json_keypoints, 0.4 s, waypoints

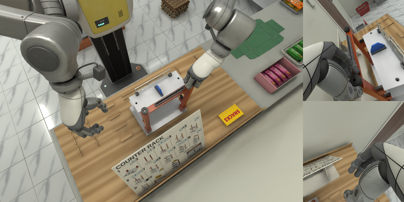R 632 -252 1244, 2 33 -94, 53 -81 -27, 37, tips 14 24 134, 26 77 136, 7 78 135, -11 43 71. L 645 114 1131, 0 0 -100, -16 99 0, 28, tips 15 -28 134, 26 -72 136, 6 -73 135, -11 -43 71. Base. Camera 832 -191 1701, -33 19 -92, 54 84 -2
{"right": {"points": [629.8, -291.4, 1357.5, 617.2, -228.9, 1251.9, 647.6, -275.0, 1236.5], "thumb": [14.2, 23.7, 133.9], "index": [25.8, 76.9, 135.6], "middle": [6.7, 77.5, 135.4], "ring": [-10.7, 43.5, 71.2]}, "left": {"points": [645.1, 113.4, 1251.4, 641.1, 137.5, 1131.5, 648.7, 90.3, 1131.3], "thumb": [14.9, -28.5, 134.1], "index": [25.9, -72.3, 135.7], "middle": [6.4, -72.5, 134.9], "ring": [-10.5, -43.5, 70.9]}, "base": [0.0, 0.0, 0.000]}

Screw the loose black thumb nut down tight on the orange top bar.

{"right": {"points": [630.4, -290.9, 1357.4, 617.6, -228.6, 1251.6, 648.3, -274.6, 1236.4], "thumb": [14.0, 23.7, 133.8], "index": [25.8, 77.0, 135.2], "middle": [7.3, 76.2, 134.5], "ring": [-10.8, 43.0, 70.8]}, "left": {"points": [645.0, 113.9, 1251.0, 641.6, 135.2, 1131.2, 648.2, 94.2, 1130.9], "thumb": [15.1, -28.8, 134.3], "index": [25.9, -69.0, 135.7], "middle": [6.4, -67.1, 135.9], "ring": [-10.5, -43.5, 71.0]}, "base": [0.2, 0.7, 0.000]}
